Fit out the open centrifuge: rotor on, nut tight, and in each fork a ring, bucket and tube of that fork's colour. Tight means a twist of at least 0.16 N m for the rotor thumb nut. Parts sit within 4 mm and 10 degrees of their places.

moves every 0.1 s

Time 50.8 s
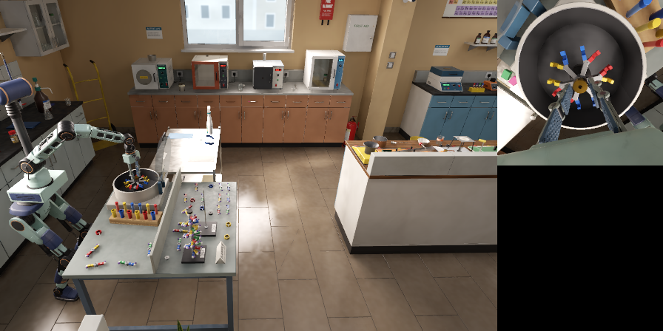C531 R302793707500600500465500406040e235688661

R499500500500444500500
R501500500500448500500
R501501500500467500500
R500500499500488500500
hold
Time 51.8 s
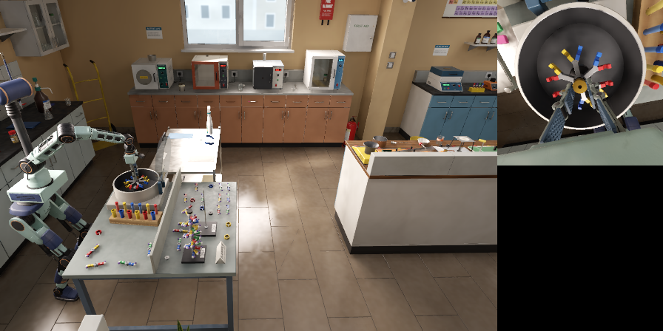C531 R302793707500600500498500400029e237690658

R500500501500551500500
R500500501500552500500
R500500501501552500500
R500500500501552501500
R500500500501552501500
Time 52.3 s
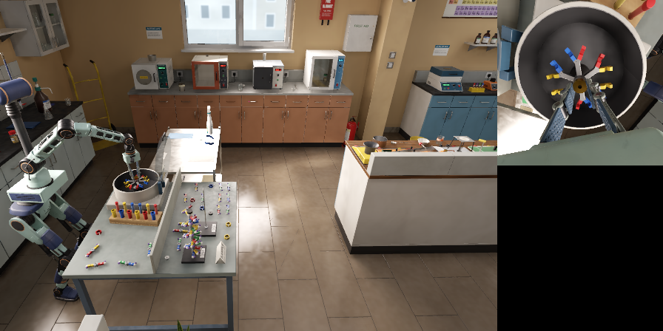C531 R302793707500600501416500445029e234687665

R500500500501552500500
R499500500500552500500
R499500500500552500500
R499500500501552501500
R499500500501552501500
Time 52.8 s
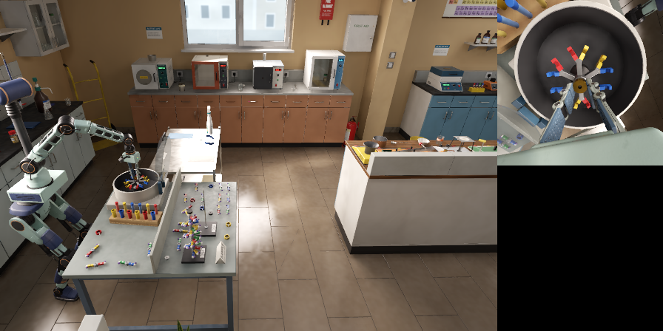C531 R302794707500600501408500539029e231684672

R499500500500552501500
R499500501500552501500
R498500501501552501500
R498500501501552501500
R498500501501552501500
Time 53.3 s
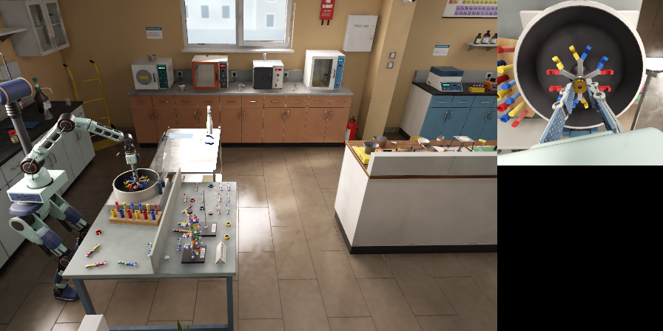C531 R303794706501600500480500598029e228683679

R498500501501552501500
R498500501501552501500
R498500502502552501500
R498500502502551501500
R498500502501551500500
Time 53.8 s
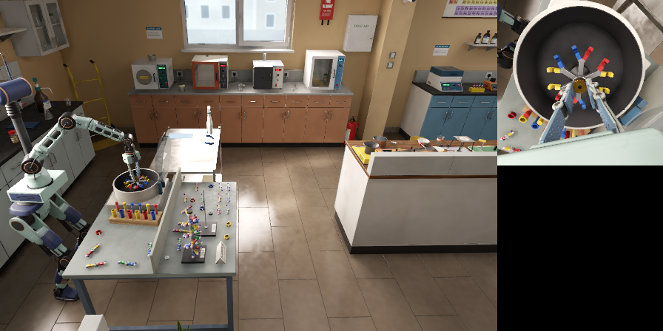C531 R303794706501600500570500572029e227683687

R498500502501552500500
R498500502501552500500
R498500502501552500500
R498500503501551500500
R499500503501551500500
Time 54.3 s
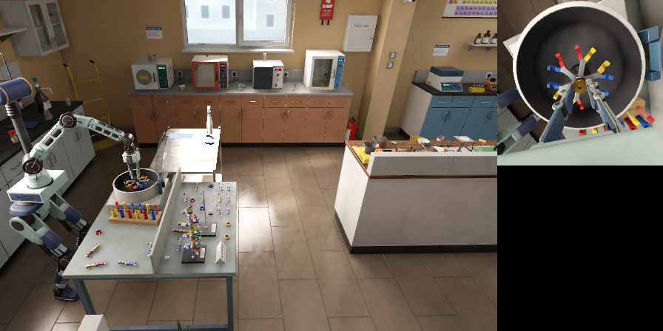C531 R302794706500600499599500483029e224684694

R499500503502548500500
R499500503501531500500
R499500503501511500500
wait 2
R500500500500500500500
hold
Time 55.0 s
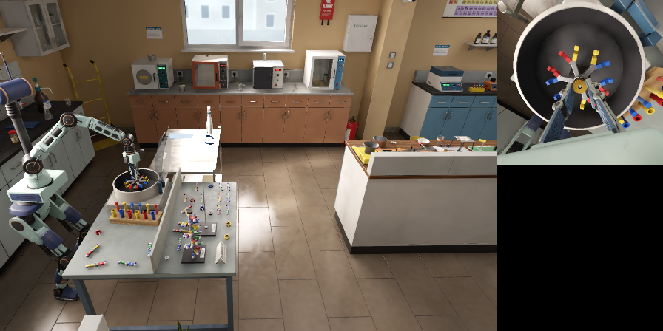C531 R302794706500600499585500447029e224686698

hold
hold
R499500502500496500511
R499500503500490500500
R499500502500474500500
R500500500500457500500
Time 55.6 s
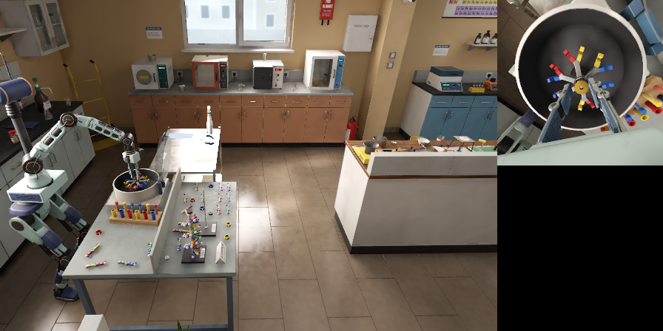C531 R302794707500600499593500464040e224685697

R500500499500449500500
R501500500500449500500
R500500500500448500500
R500500499500449500500
R500500499500448499500
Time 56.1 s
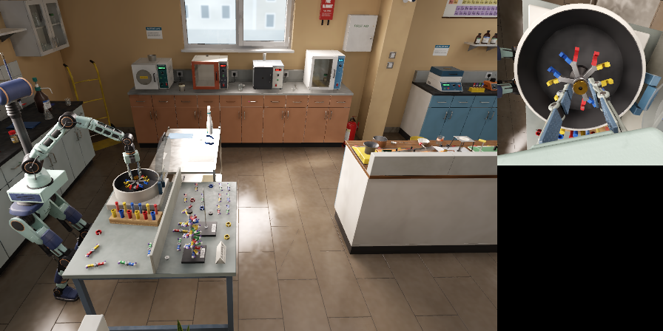C531 R302794707500600500583500556040e226683689

R500500500500448499500
R500500500499448500500
R500500500499448500500
R500500500500448500500
R500500500500449500500
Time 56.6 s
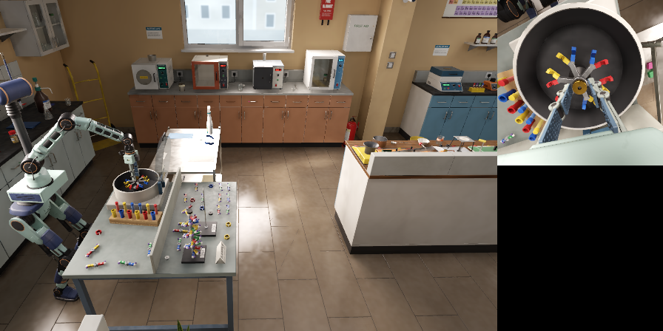C531 R302794707501600500500500600040e228683681

R500500500500448500500
R500500500500448500500
R500500500500449499500
R500500500499449499500
R500500500499448500500
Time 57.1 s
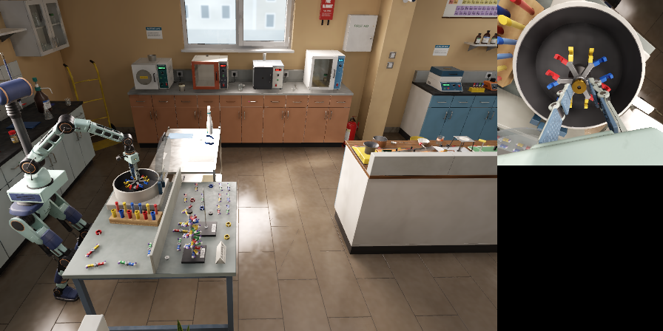C531 R302794707501600501418500557040e230683674

R500500500500448500500
R500500499500448500500
R500500500500448500500
R501500500500448499500
R500501500500448499500
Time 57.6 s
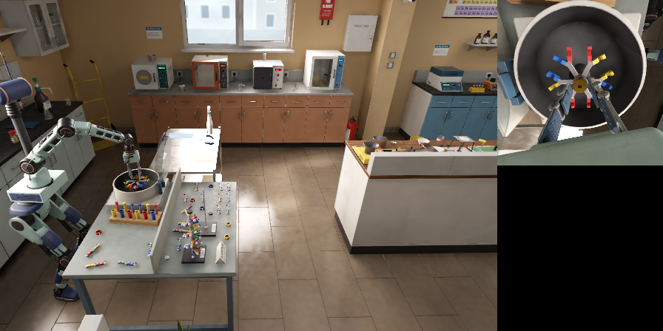C531 R302794707500600501407500464040e233686667

R499501500499448500500
R500500500499452500500
R501500500500470500500
R499500499500489500500
hold
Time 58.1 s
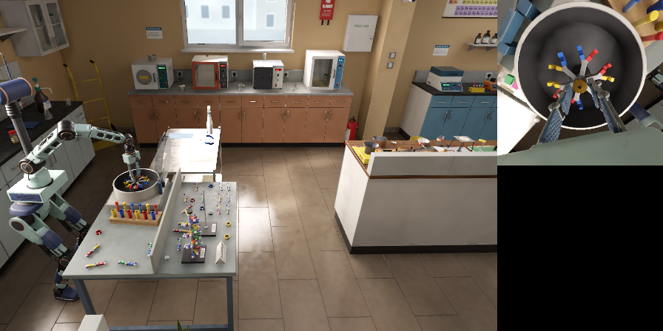C531 R302794707499600500449500414040e235688662

hold
R500500500500503500480
R500500501500509500500
R500500501500525500500
R500500500501541500500
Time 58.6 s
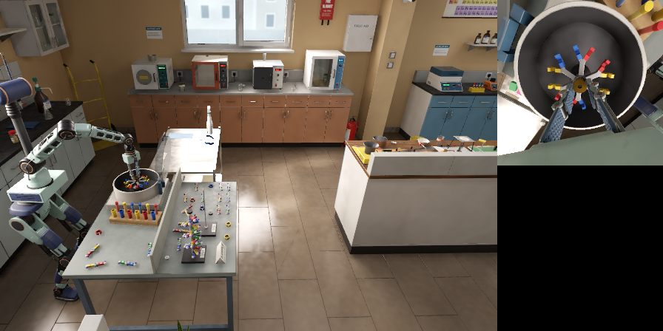C531 R302794707500600500434500425029e235687664

R500500500501548500500
R500500500500550500500
R500500500500549500500
R500500499501550501500
R499500499501550501500
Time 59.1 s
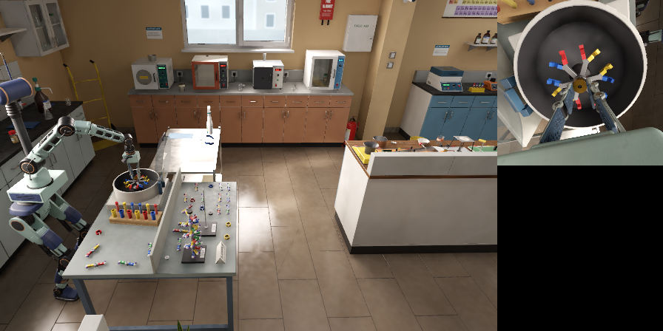C531 R302794707500600501400500506029e232685670

R499500500500550501500
R499500500500550501500
R498500500500550501500
R498500500500549501500
R498500500501549501500
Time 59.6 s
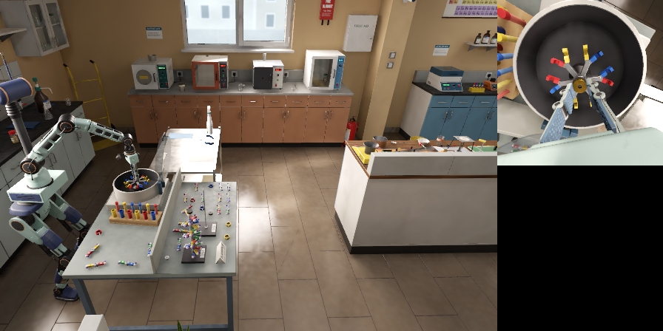C531 R303794707501600500445500584029e229683677

R497500500501549501500
R497500501501546501500
R497500501501529501500
R497500501501511501500
hold
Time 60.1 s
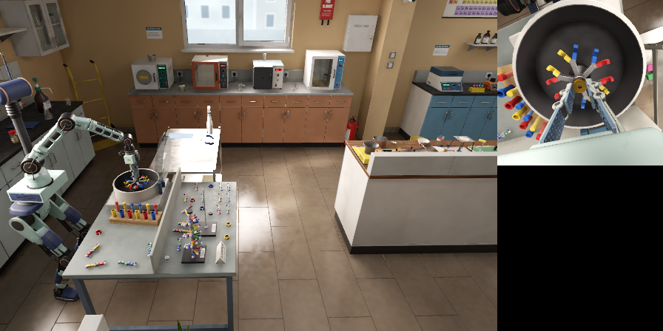C531 R303794706502600500505500600029e228683682

hold
R497500502501508501500
R497500502501517501500
R497500502501521501500
R497500502501522501500
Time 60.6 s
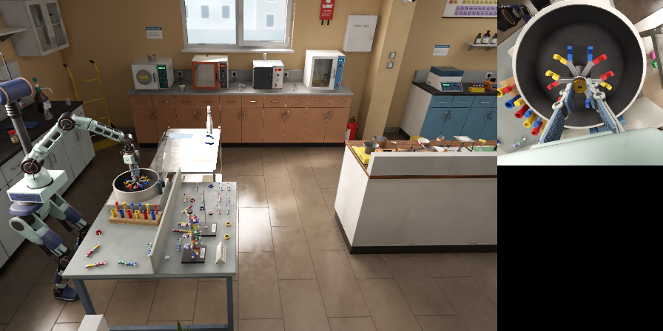C531 R303794706502600499526500596029e227683684

R497500502502521501500
R497500502502521501500
R497500502501521501500
R497500503501522501500
R497500503501521501500
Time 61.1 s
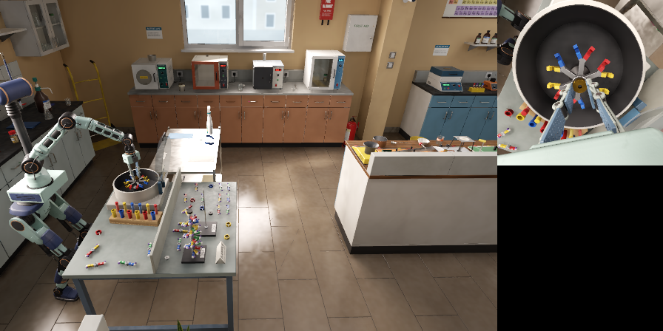C531 R303794706501600499563500578029e226683687

R497500503501521501500
R498500503502521501500
R498500503502522501500
R498500503501522500500
R498500503501521500500
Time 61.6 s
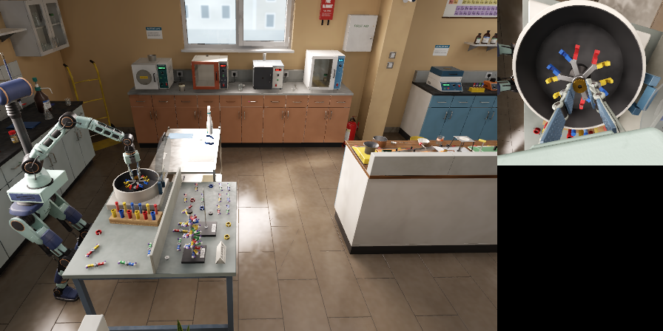C531 R303794706501600499589500546029e226684690

R498500503501521500500
R498500503501521500500
R498500504501521500500
R498500504501521500500
R500500500500495500500
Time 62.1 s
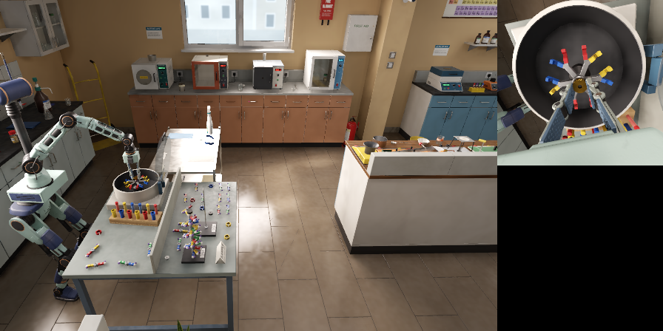C531 R302794706500600499600500509029e225684693

hold
hold
hold
hold
R500500500500504500500
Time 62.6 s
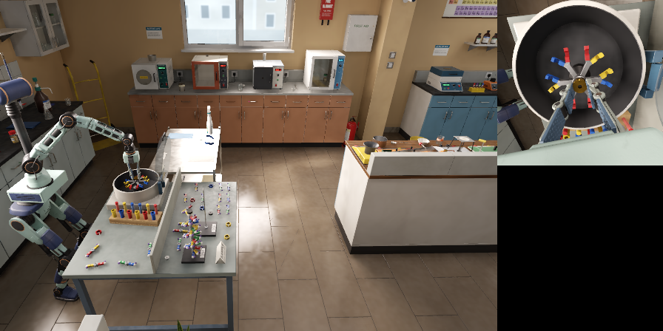C531 R303794706500600499598500519029e225684692

R500500500500508500500
R500500500500511500500
R500500500500512500500
R500500500500508500500
hold
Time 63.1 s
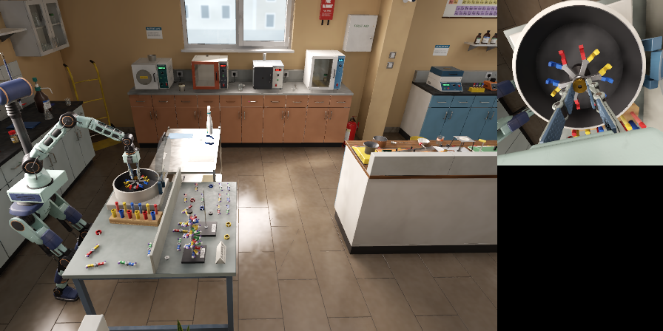C531 R302794706500600499600500504029e225684693

hold
R500500500500501500517
hold
hold
hold
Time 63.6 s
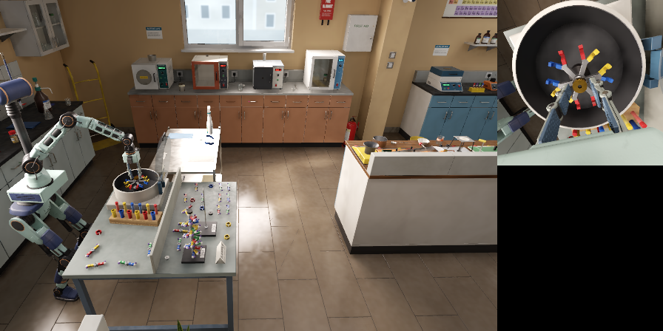C531 R302794706500600499600500504046e225684694

R500498500
R499488499500498500500
R498478497500497500500
R494477485500496500500
R489484471500496500500
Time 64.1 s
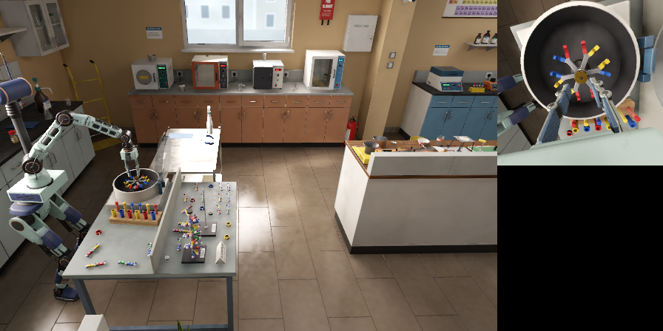C531 R301786702501600499600500508046e222681691

R483493455500494500500
R479501444500492500500
R477507440500491500500
R477511440500490501500
R478514440500489501500
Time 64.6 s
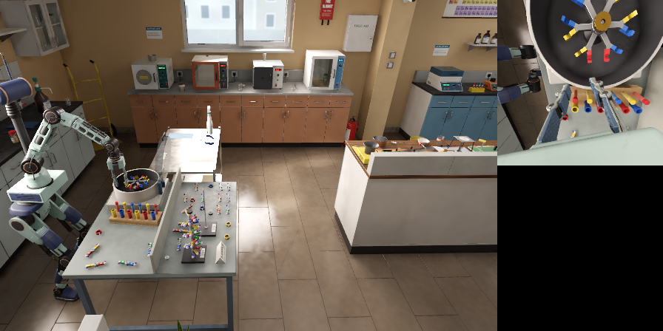C531 R289788671501600500597499524046e215671678

R478517439499489501500
R478520442499489500500
R479523444500488500500
R480526443500488501500
R481528443499489501500
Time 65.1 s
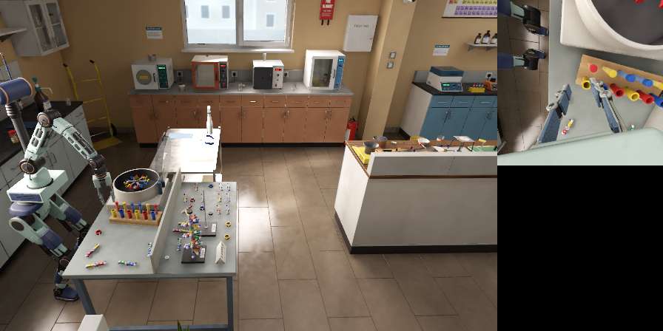C531 R277801640500600501590500545046e216671663

R482529444499489500500
R483531446499490500500
R486535449499491500500
R488539456500492500500
R491536469500494500500
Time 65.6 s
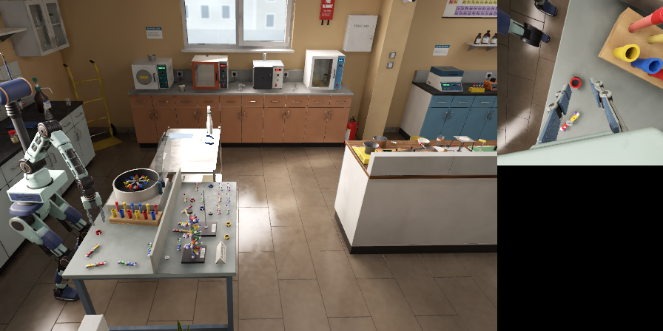C531 R269819614500600501581500559046e224679645

R495529483499496500500
R499516494499498500500
R500505499
hold
hold
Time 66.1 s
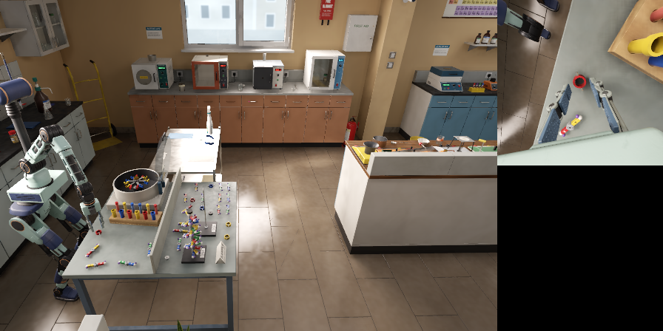C531 R268825611500600500579500561046e227684640

hold
hold
R500508500500498500500
R499516500500496500500
R499518499
R499514499
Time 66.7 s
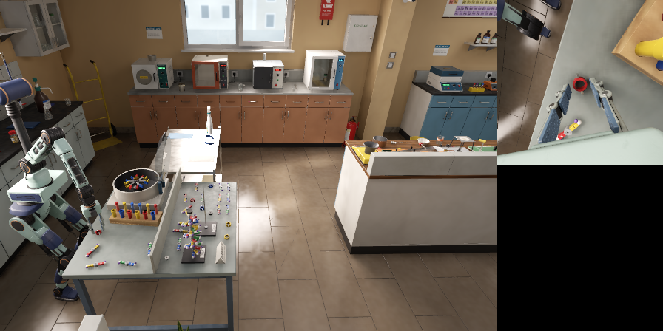C531 R268831611500600500577500564046e230687638

R500508500
hold
hold
hold
R500500500500500500483
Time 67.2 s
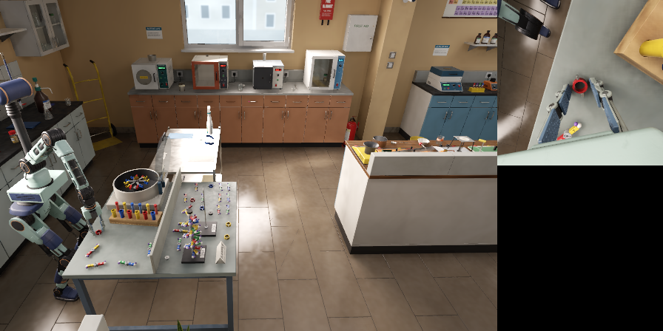C531 R268833611500600500577500564046e230688638

hold
hold
hold
hold
hold
R500493501500499500493
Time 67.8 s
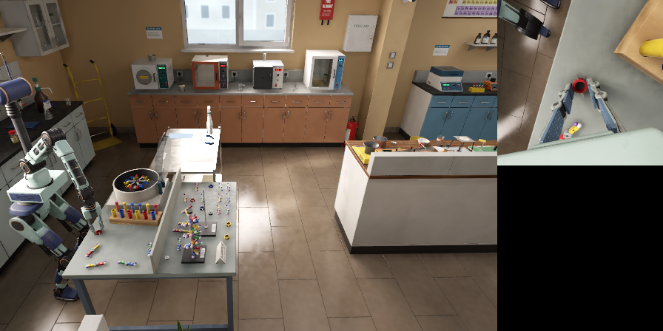C531 R268833611500600500577500564033e230688638

R501480504500497500504
R504465512500494500500
R508455524500490500500
R512451535500487501500
R516453542500484501500
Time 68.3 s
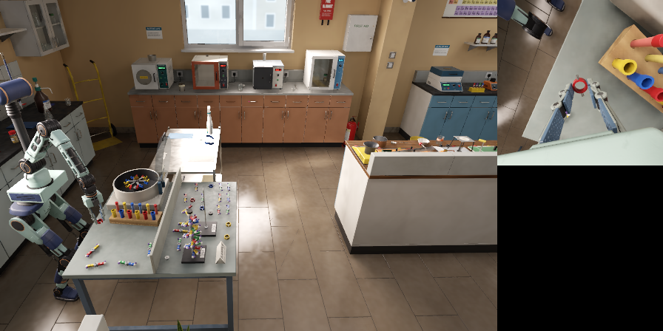C531 R271814621500600500567500574033e222676647

R519458547500483500500
R521463551500482500500
R523469554500482500500
R525475554501482501500
R525479556501481501500
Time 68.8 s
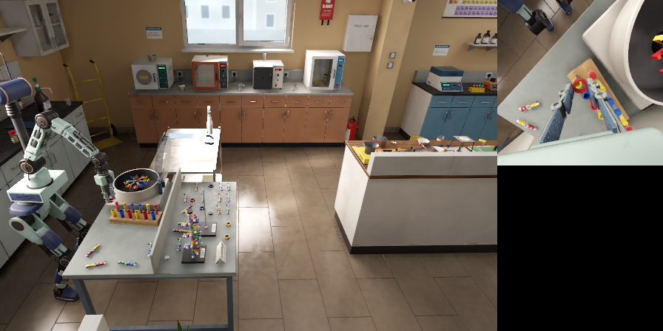C531 R283795648500600500539500592033e215670660

R525482558501481500500
R524486559500482499500
R525489560500483499500
R525495557500485500500
R523503548501488500500
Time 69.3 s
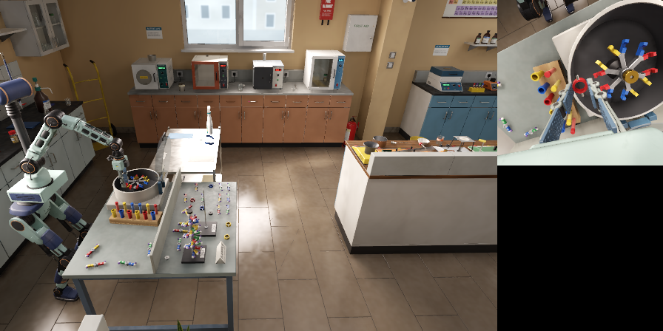C531 R297788679499600499507501600033e221675670

R518512535501491499500
R511520520501494499500
R505518509501496499500
R502510502
R500502500
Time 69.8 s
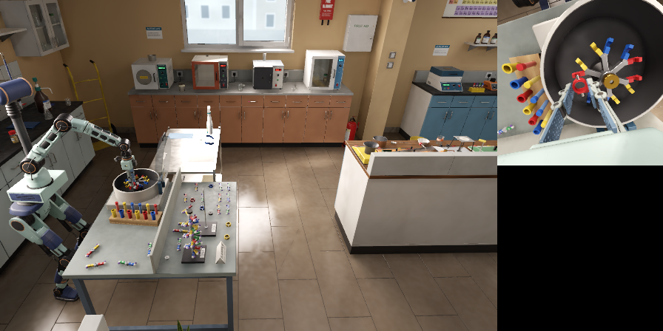C531 R302795690500600500496500600033e228681674

hold
hold
R501503499
R502506499500501500500
R502509500
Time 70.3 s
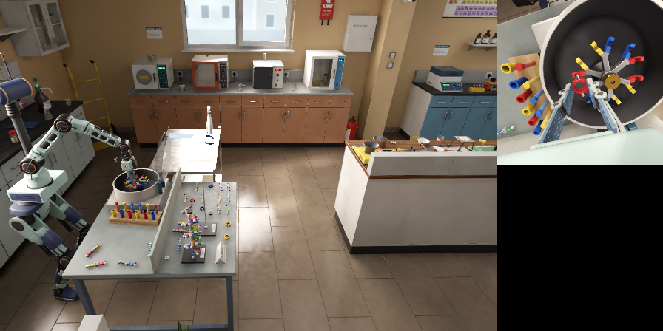C531 R303796689500600500497500600033e229682673

R501511500
R500512500
R500511500
R500507500
hold
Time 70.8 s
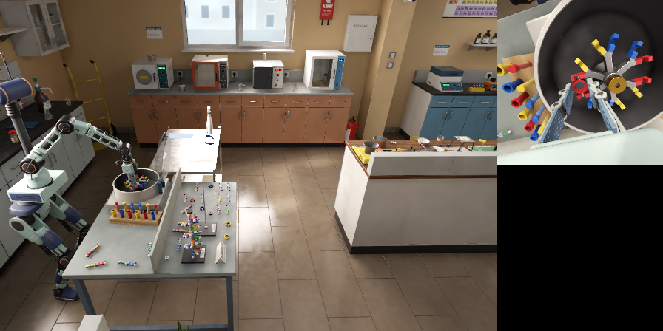C531 R303802689500600500497500600033e231684674

hold
R500500500500500500510
R500500500500500500507
hold
hold
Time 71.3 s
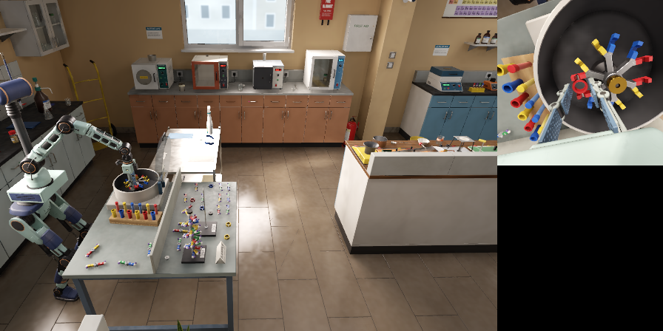C531 R303802689500600500497500600040e231684674

R500498500
R499486500
R497472500500499500500
R489456500500498500500
R480448499500498500500
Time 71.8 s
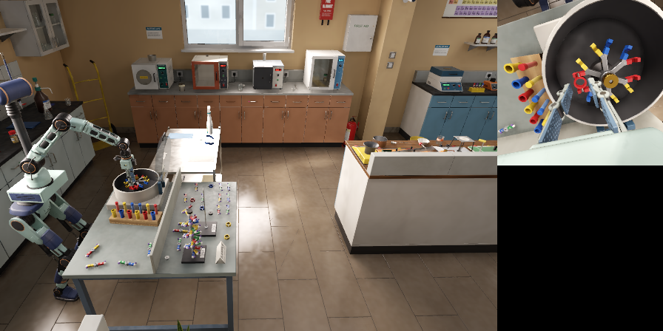C531 R301791689500600500496500600040e225678673

R472444499500497500500
R467445500500497501500
R465446500500496501500
R464446499499496501500
R464445499499496501500
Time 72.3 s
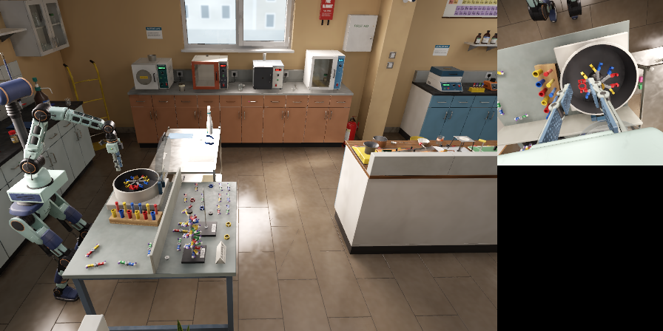C531 R284761689501600500489500599040e202663670

R464447501500496501500
R459451501500497501500
R454458500500497502500
R457472500500497502500
R464487500
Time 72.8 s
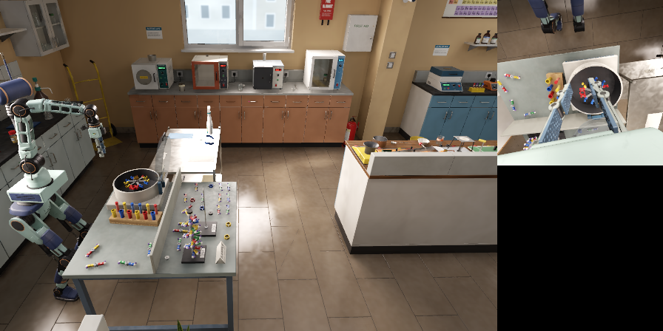C531 R262737689501600501483500599040e177656666

R476504500499499501500
R487515500
R495513501500499501500
hold
R500500500
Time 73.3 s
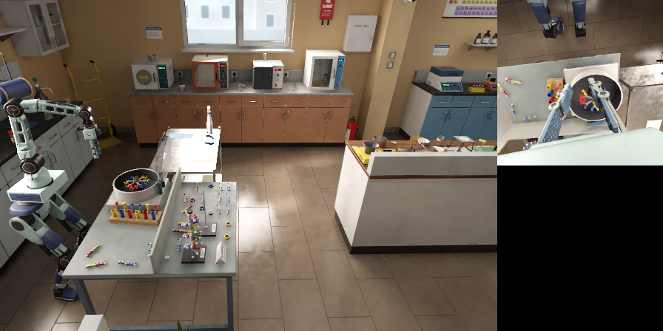C531 R255741689500600500482500598040e171655665

hold
hold
hold
B500501502
B501503508
B501507517
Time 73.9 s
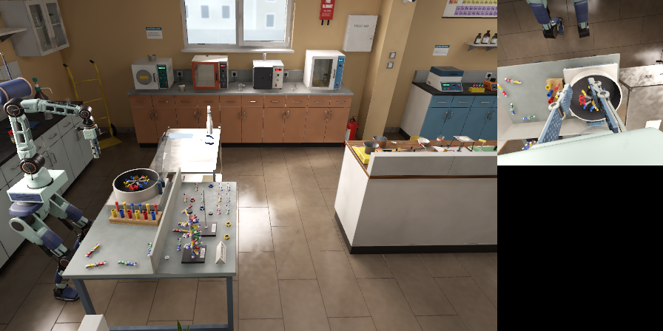C531 R255741691500600500481500598040e172655666

B502510526
B502514534
B503517542
B503520550
B504523558
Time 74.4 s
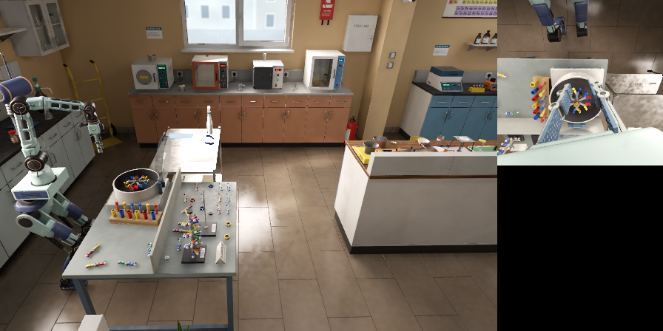C531 R251741712500600500468500595040e173655676

B504525563
B504528569
B504530574
B504531577
B504531578
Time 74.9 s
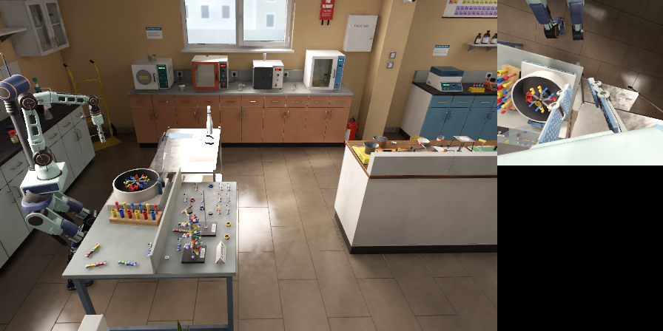C531 R238741750500600500444500583040e171655694

B504532581
B504533582
B504534583
B504533582
B504532580
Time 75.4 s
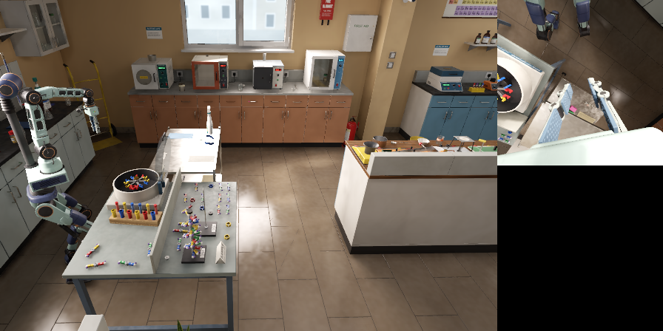C531 R209741788500600500421500562040e163655715

B504530575
B504529572
B504527567
B504525562
B504522555
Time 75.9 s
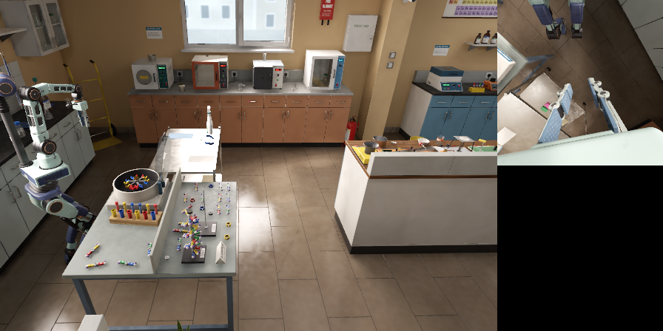C531 R177741812500600500408500539040e151655729

B503519547
B502516540
B502512532
B502509524
B501506515
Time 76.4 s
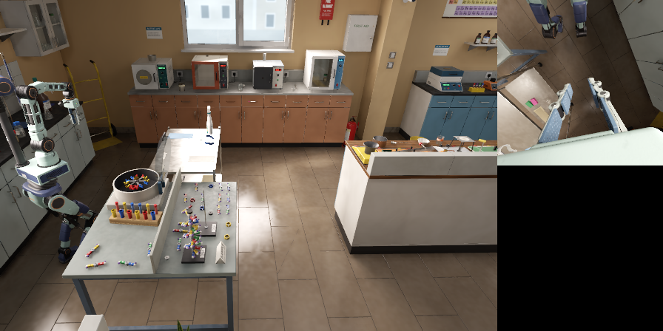C531 R157741821500600500403500526040e143655736

hold
B502500501
B507501500
B512502501
B516504501
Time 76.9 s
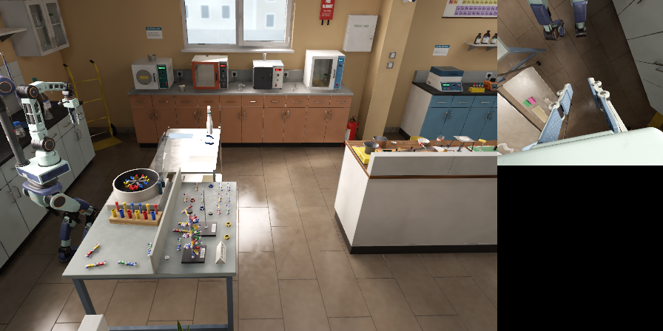C531 R156741824500600500403500525040e144655739

B520505502
B525506502
B529506502
B534507503
B538508504
